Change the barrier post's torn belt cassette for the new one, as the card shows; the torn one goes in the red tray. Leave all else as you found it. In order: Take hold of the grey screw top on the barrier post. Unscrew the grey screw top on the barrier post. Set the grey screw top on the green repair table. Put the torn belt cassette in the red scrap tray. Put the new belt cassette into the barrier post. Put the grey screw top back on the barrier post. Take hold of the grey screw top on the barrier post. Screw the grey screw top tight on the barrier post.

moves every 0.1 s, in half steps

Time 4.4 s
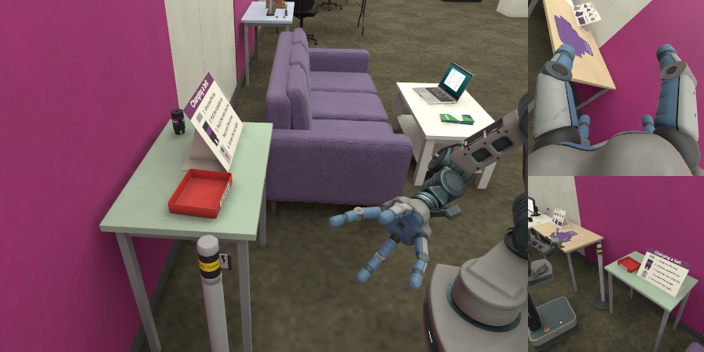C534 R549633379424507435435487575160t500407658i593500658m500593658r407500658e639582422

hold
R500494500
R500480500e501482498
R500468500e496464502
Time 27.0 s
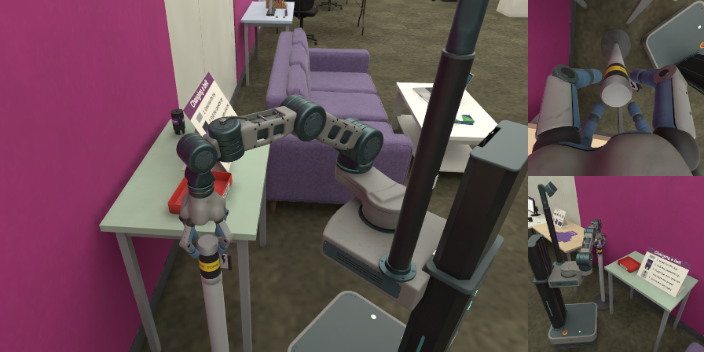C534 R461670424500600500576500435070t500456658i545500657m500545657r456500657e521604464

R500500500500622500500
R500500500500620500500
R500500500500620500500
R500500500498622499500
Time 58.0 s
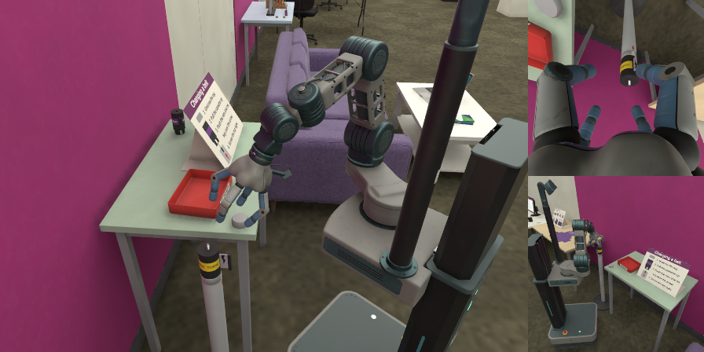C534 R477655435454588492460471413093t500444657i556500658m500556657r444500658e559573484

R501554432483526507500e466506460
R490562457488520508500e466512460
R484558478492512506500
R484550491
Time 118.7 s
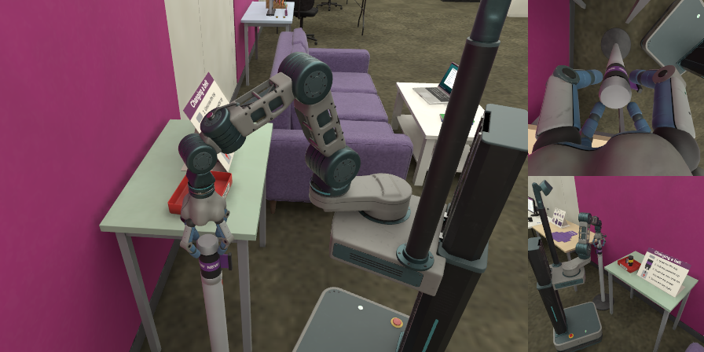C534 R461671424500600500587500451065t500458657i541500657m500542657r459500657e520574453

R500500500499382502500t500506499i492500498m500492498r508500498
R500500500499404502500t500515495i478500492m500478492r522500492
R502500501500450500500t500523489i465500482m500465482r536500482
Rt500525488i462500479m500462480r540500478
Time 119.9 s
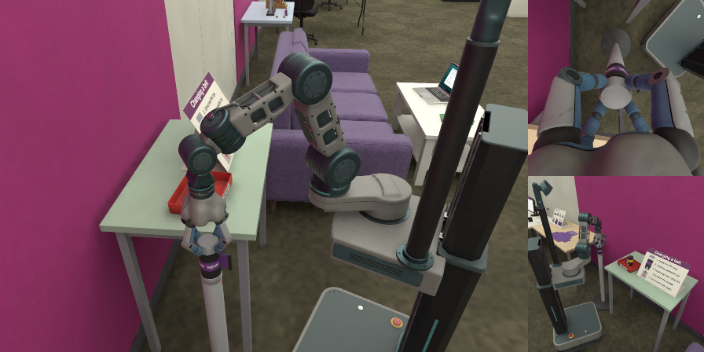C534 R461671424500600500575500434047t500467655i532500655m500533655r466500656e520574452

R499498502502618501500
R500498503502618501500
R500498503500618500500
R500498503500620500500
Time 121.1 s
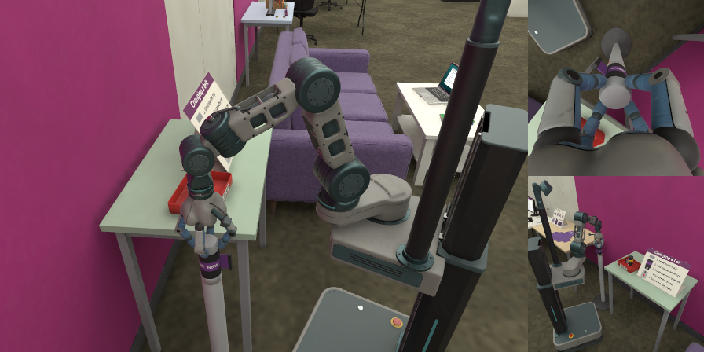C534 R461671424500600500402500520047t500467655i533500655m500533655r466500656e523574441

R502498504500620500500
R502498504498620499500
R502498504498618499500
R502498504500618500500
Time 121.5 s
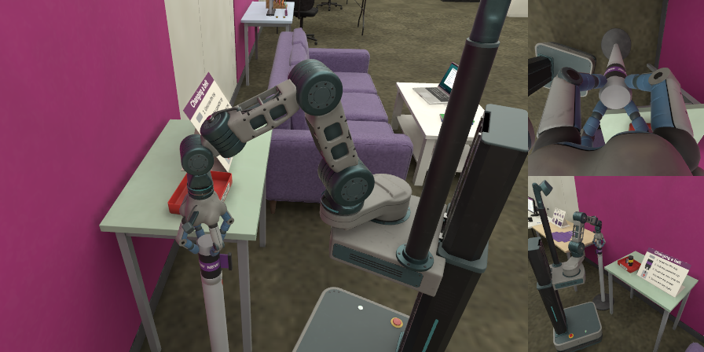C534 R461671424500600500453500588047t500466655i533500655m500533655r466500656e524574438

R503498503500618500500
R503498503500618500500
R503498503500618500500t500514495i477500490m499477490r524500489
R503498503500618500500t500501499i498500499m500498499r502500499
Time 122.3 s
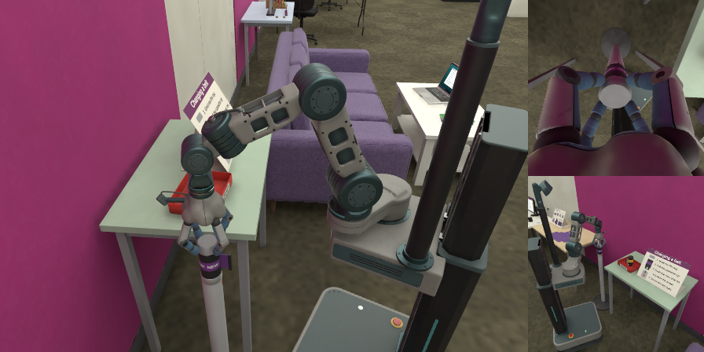C534 R461671424500600500574500568056t500462656i537500656m500537656r461500656e525575435

Rm500506501
R500500500500478500500t500497501i504500501m500504501
R500500500500432500500t500499501i502500501m500503501
R500500500500394500500t500499501
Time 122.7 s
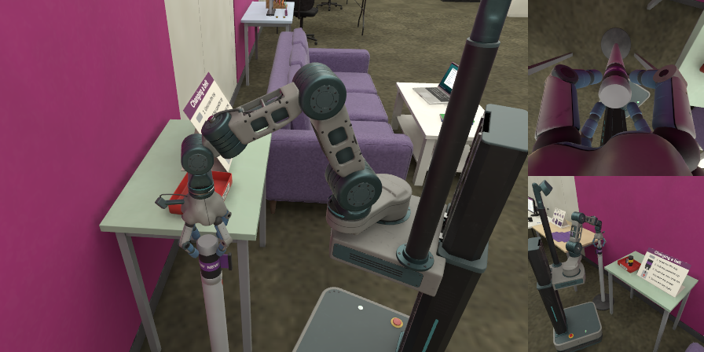C534 R461671424500600500557500582068t500456657i543500657m500543657r456500657e525575435

R500500500500380500500e496498507
R500500500498378499500
R500500500498378499500
R499500502500380500500
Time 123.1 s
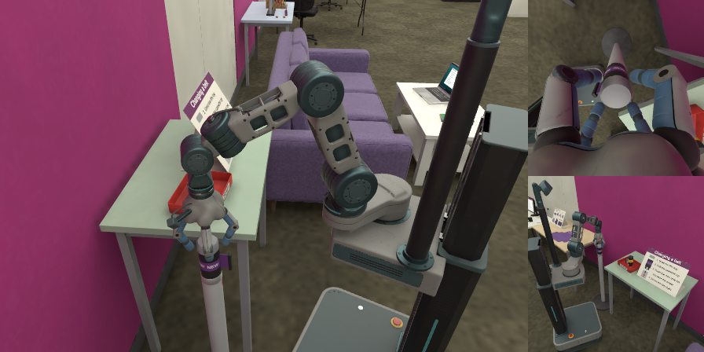C534 R461671424501600500471500596069t500455658i544500657m500544657r456500657e524574438

R500500500500380500500
R501500498500380500500
R500500500500380500500
R499498502500378500500
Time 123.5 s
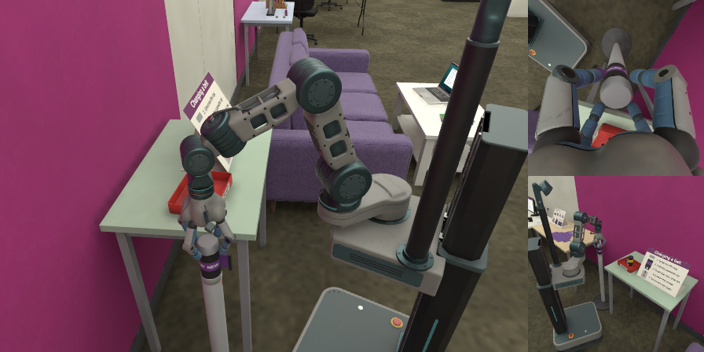C534 R461671424500600501407500538069t500455658i544500657m500544657r456500657e523574441

R500498500500378500500
R502500501500380500500
R502500501500380500500
R500500500501380498500e495500509
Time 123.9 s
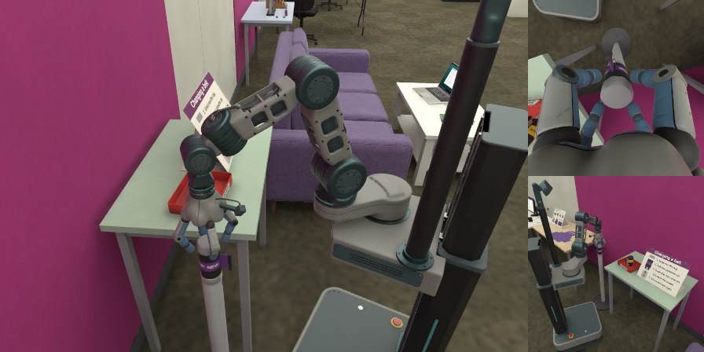C534 R461671424499600500413500451069t500455658i544500657m500544657r456500657e522573445

R500500500501380498500
R500500500500380500500
R500500500500378500500
R500500500500378500500
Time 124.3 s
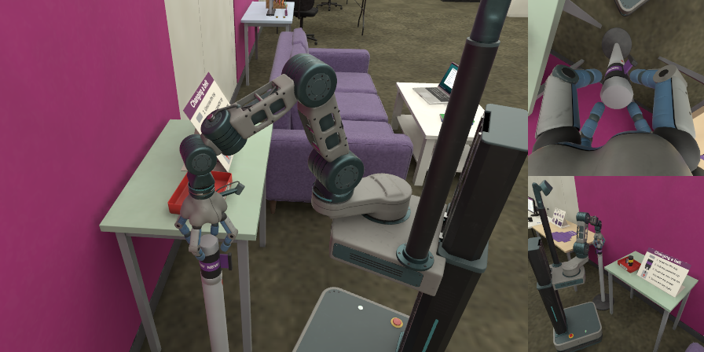C534 R461671424499600501484500401069t500455658i544500657m500544657r456500657e521573448

R501500498500380500500
R500498500500380500500t500502500i497500500m500498500r502500500
R500498503500380500500t500506498i491500498m500491498r508500498
R500500500500380500500t500509500i491500500m500491500r508500500
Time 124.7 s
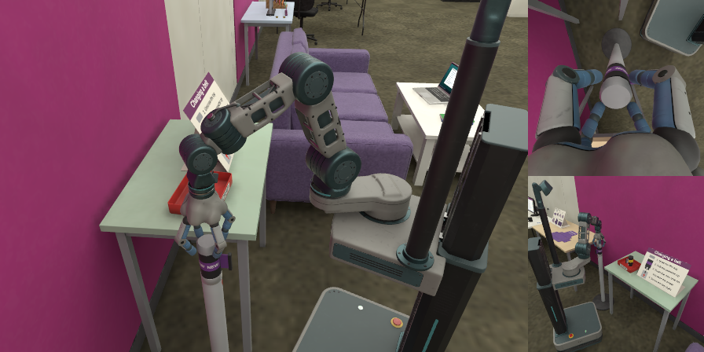C534 R461671424499600500567500426065t500458657i541500657m500542657r459500657e520574452

R500500500500380500500t500505499i492500498m500493499r507500499
R500500500500402500500t500515495i478500492m500478492r522500492
R500500500500448500500t500504501i498500501m500497501r498500501
Rt500508498i487500496m500487496r513500496
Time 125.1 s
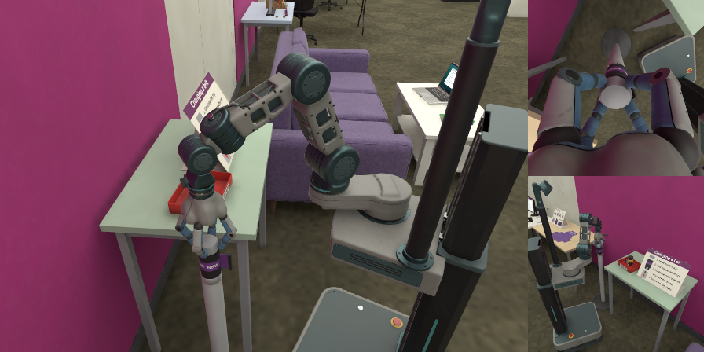C534 R461671424500600500599500484050t500465656i534500656m500534656r465500656e519574454

Rt500519492i470500486m500470486r530500486
Rt500526487i460500477m500460477r541500478
R500500500500524500500t500522490i465500482m500465482r535500482
R500500500500570500500t500521491i467500483m500467483r534500483
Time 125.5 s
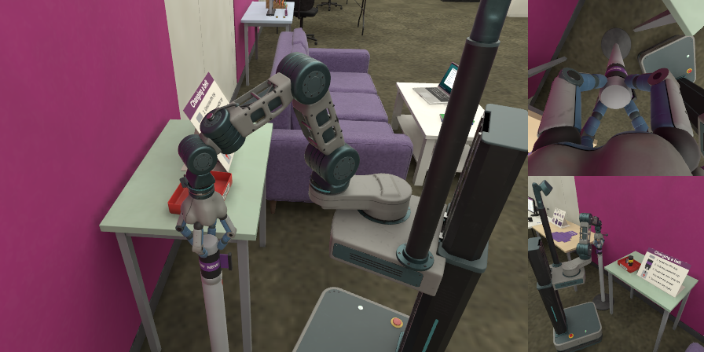C534 R461671424500600500598500478047t500467656i532500656m500533656r466500656e519574454

R500500500500606500500t500520491r533500484e507496483
R500500500500620500500i468500483m500468483
R500500500500622500500i468500484m500468484r532500485
R499500502500620500500
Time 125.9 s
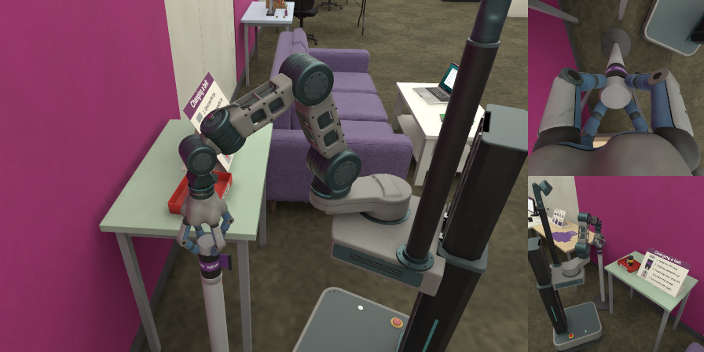C534 R461671424500600500550500413047t500467656i533500656m500533656r466500656e520574450

R499500502502620501500
R499500502502622501500
R499500502500622500500
R500500503500622500500
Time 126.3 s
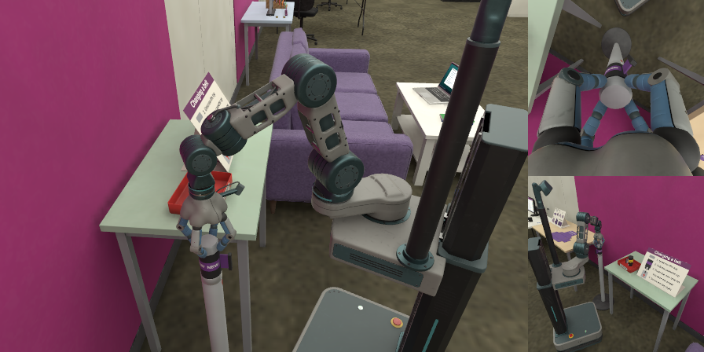C534 R461671424500600500463500407047t500467656i533500656m500533656r466500656e521573447

R500500503500620500500
R500500503500620500500
R500500503501622498500
R500500503501622498500e504502477
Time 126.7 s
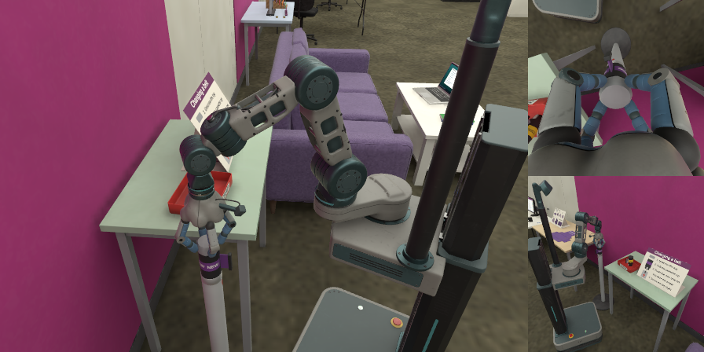C534 R461671424500600500404500470047t500467656i533500656m500533656r466500656e522574444

R500500503500622500500
R502500504500622500500
R502500504500620500500
R502500504500620500500
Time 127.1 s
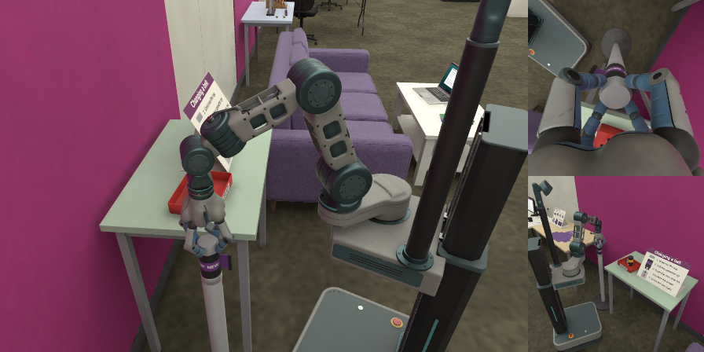C534 R461672424500600500417500556047t500467656i533500656m500533656r466500656e523574440

R503500503500622500500
R503500503498622499500i467501483r532501484
R503500503498620499500
R502500501500620500500
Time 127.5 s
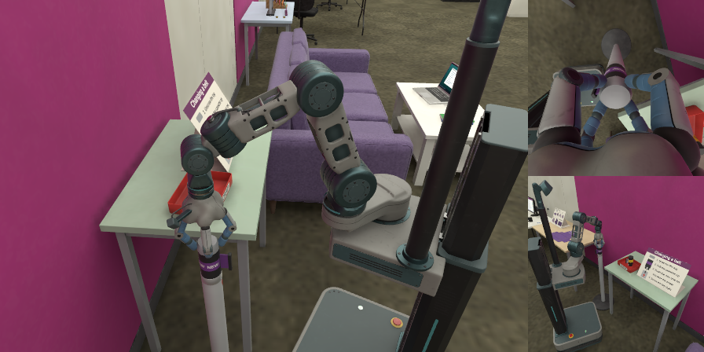C534 R461672424500600499492501600047t500466656i533500656m500533656r466500656e524574437

R502500501500622500500t500511496i481500492m500481492r519500493
R502500501500622500500t500501500i498500500m500498500r502500500
R502500501500598500500t500498500i502500500m500502500r498500500
R502500501500550500500t500496500i504500500m500504500r496500500
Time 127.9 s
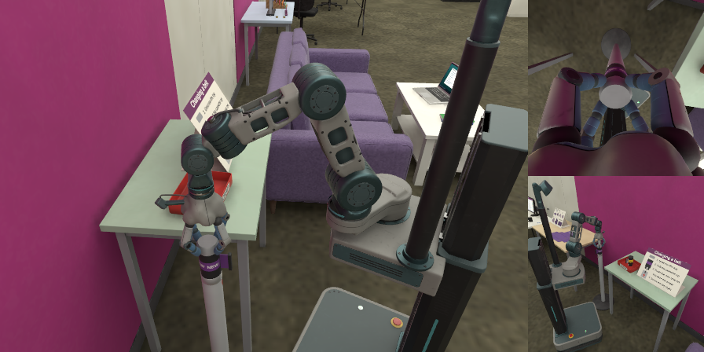C534 R461671424500600500569500572051t500464656i534500657m500535657r464500657e525575435

R502500501500514500500t500493500i508500500m500508500r493500500
Rt500492500i509500500m500508500r492500500
Rt500495501i507500501m500506501r495500501
R500500500500494500500
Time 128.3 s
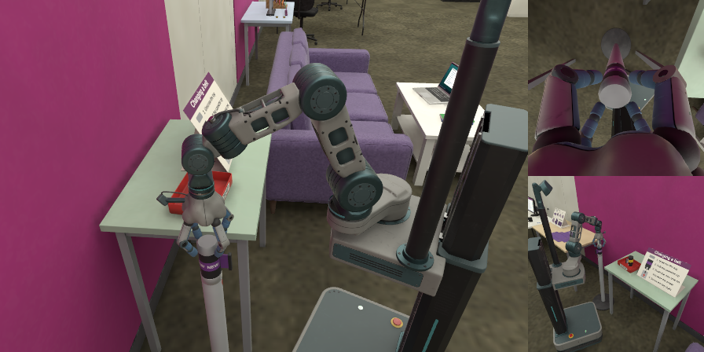C534 R461671424500600500574500568067t500456657i543500657m500543657r457500657e525575435

R500500500500454500500m500502501r499500501
R500500500500408500500
R500500500500386500500
R498500499500380500500e495498506
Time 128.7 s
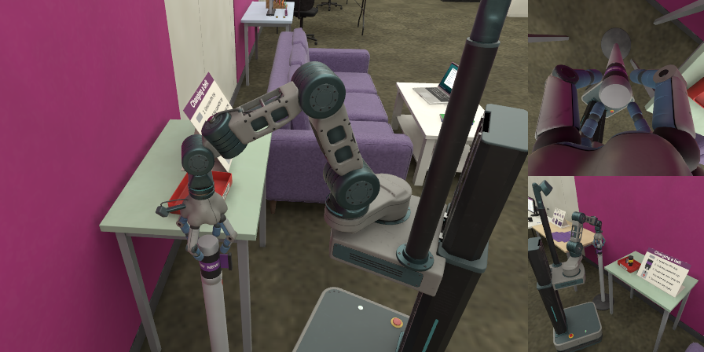C534 R461672424500600500527500596069t500456657i544500657m500544658r456500658e525574436

R498500499500378500500t500499500
R500500500500378500500
R500500503498380499500
R502498501498380499500
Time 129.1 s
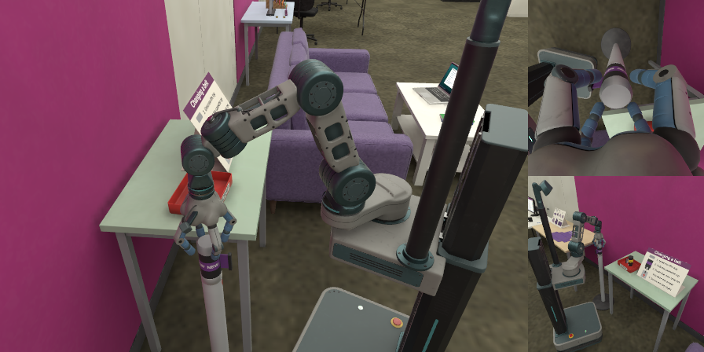C534 R461672424500600500441500581070t500455657i544500657m500544658r456500658e524574439

R500498500500380500500
R500500500500378500500
R500500500500378500500
R500500500500380500500
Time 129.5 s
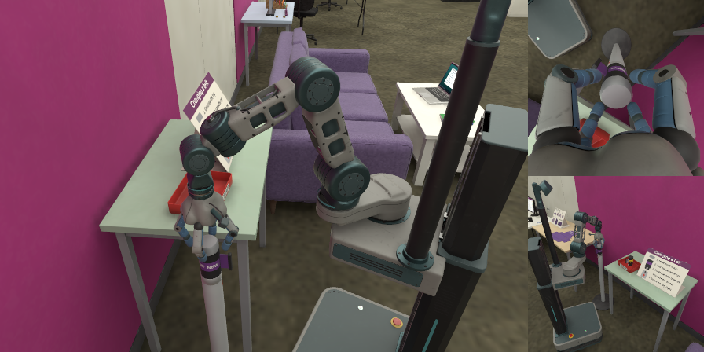C534 R461672424500600500400500504070t500455657i544500657m500544658r456500658e523573442

R500500500500380500500
R500500500500380500500
R500500500500380500500
R500500500500380500500
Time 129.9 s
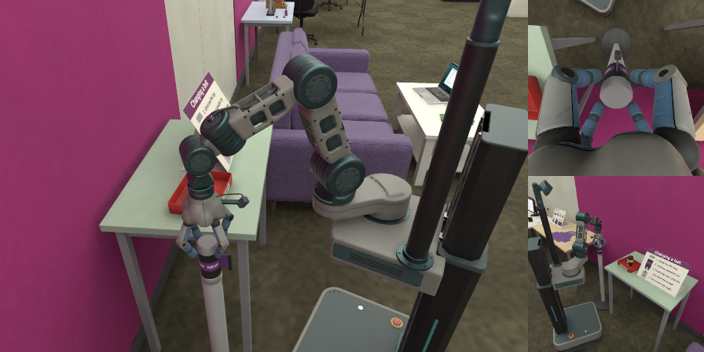C534 R461672424500600500434500425070t500455657i544500657m500544658r456500658e521573446

R500500500500380500500e498500509
R502500501500380500500
R501500498500378500500
R500500500500378500500t500502500i498500500m500498500r502500500
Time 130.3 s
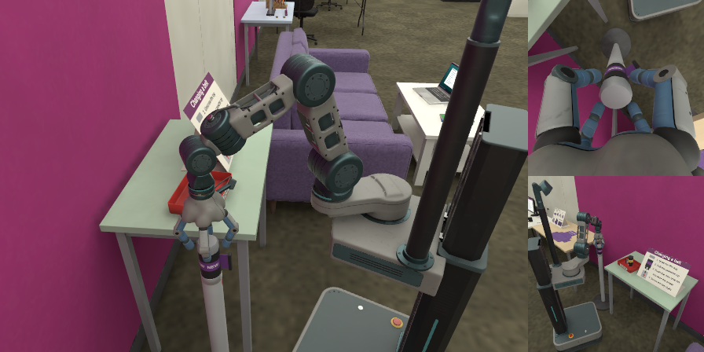C534 R461672424500600500518500402070t500455657i544500657m500544658r456500658e521574449

R499500502500380500500t500503500i494500499m500494499r506500499
R500498500500380500500i497500500m500496500r504500500
R502498501500380500500t500510500i495500500m500495500r505500500
R502500501499386502500t500504500i496500500m500495500r505500500
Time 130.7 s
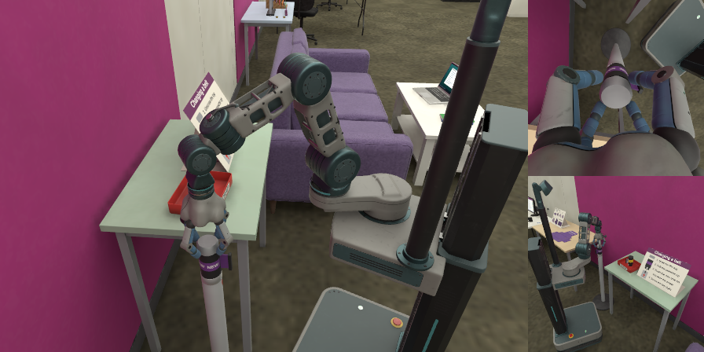C534 R461671424500600500588500452060t500460657i540500657m500540657r460500657e519574452

R500500500499424502500t500505500i495500500m500495500r505500500
R500500500500470500500t500504500i496500500m500495500r505500500
Rt500501500i499500500m500498500r502500500
Rt500510496i484500494m500483494r517500494
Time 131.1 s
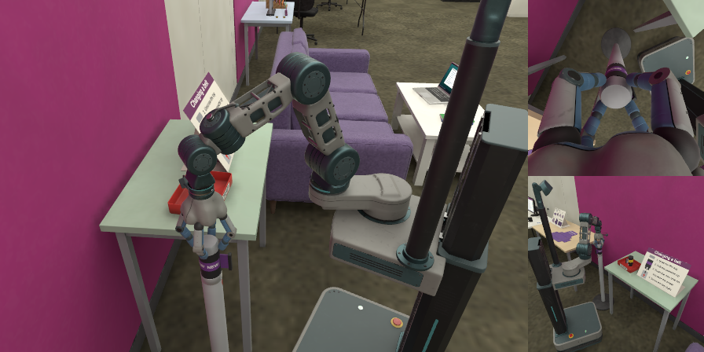C534 R461672424500600500599500485052t500464658i536500657m500536658r464500658e519574453

R500500500500506500500t500519492i471500487m500470486r530500486
R500500500500546500500t500520491i471500486m500470485r531500485
R500498500500592500500t500518493i473500488m500472487r529500487
R500498500500616500500t500517493i474500488r528500487
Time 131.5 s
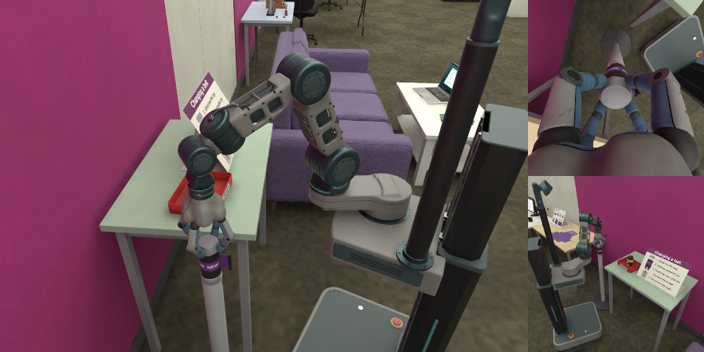C534 R461672424500600500588500453048t500466656i533500656m500534657r466500657e519574452

R500498500502620501500
R500498500502620501500e509496478
R500498500500622500500
R499498502500622500500
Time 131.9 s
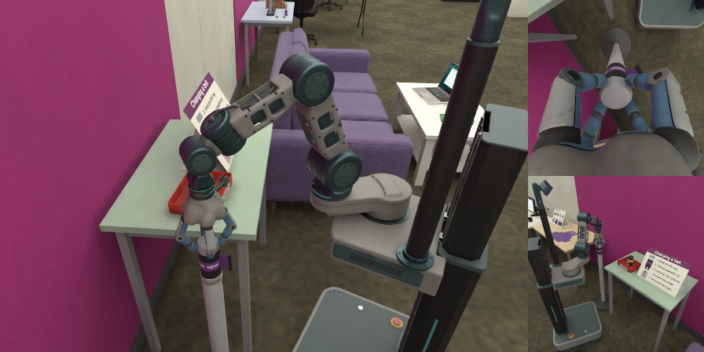C534 R461672424500600500518500402048t500466656i533500656m500534657r466500657e521574449

R499498502500620500500
R500498503500622500500
R500498503500622500500
R502498501501620498500
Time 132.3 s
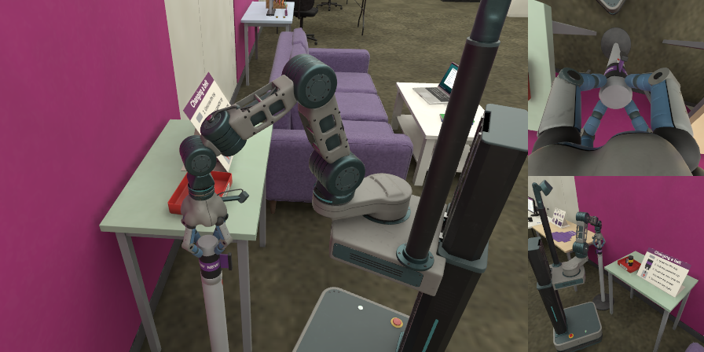C534 R461672424500600500435500424048t500466656i533500656m500534657r466500657e522573446

R502498501501620498500
R502498501500622500500
R502498501500622500500
R502498501500620500500
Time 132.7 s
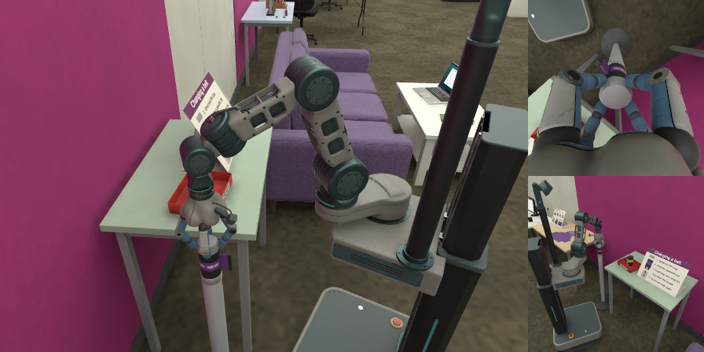C534 R461672424500600500400500504048t500466656i533500656m500534657r466500657e522573442

R502498501500620500500e506502478
R502498501500622500500
R502498501500622500500
R502498501500620500500
